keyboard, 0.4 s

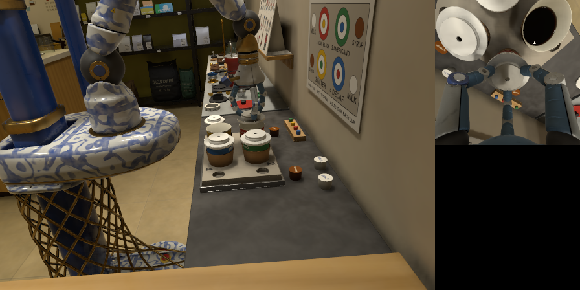R 75 310 871, 0 100 0, -16 0 99, 51, tips 0 -34 147, 29 17 146, -29 17 147. Base. Camera 453, -4 43 90, 100 9 0

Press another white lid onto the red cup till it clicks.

> f3 x15
